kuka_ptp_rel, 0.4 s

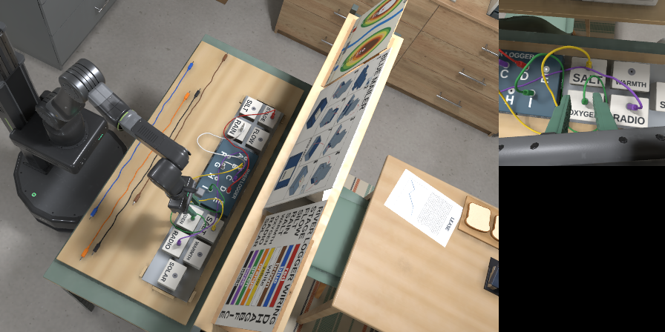R joints 11 34 54 11 66 -24, 698 -157 162, 45 8 -89, 18 -98 0, 30. Torso joints 305. Base. Camera 859 -644 1667, -4 43 -90, 90 41 16

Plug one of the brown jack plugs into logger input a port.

PTP_REL {A1 -0.54, A2 0.83, A3 -6.34, A4 -2.70, A5 19.77, A6 -14.86}
